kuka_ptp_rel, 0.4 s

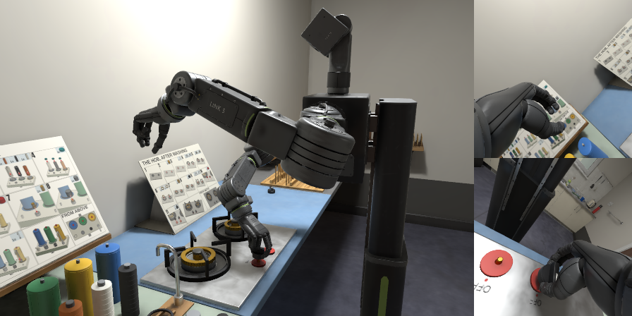R joints 63 -1 -102 88 101 -65 -77, 243 136 50, -3 1 -100, -94 35 3, 29, tips 14 17 104, 20 59 105, 6 59 105, -8 36 47, -18 35 43. L joints 96 103 -75 125 91 -51 11, 440 381 406, 34 -9 -94, -91 24 -35, 22, tips 13 -22 104, 20 -56 105, 5 -56 105, -8 -34 55, -18 -33 50. Torso joints 781. Base. Camera -47 1081 555, 35 -91 -21, -93 -36 0

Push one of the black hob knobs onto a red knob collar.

R: PTP_REL {A1 -0.73, A2 -0.47, A3 -0.32, A4 -1.49, A5 -0.04, A6 -0.21, A7 -1.40}
R: GRIP(14.0)
L: GRIP(21.4)
